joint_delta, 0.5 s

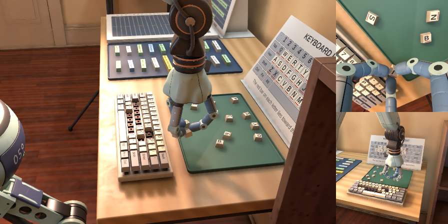R joints 8 23 113 3 34 52, 421 -65 52, 0 0 -100, 46 -89 0, 14, tips 0 -14 131, 14 6 133, -14 6 132. Torso joints 211. Base. Camera 325 -637 480, 8 83 -55, 100 -9 1

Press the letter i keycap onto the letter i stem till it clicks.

R456438655483409804487t500500501i495499498m504500497 B500500500
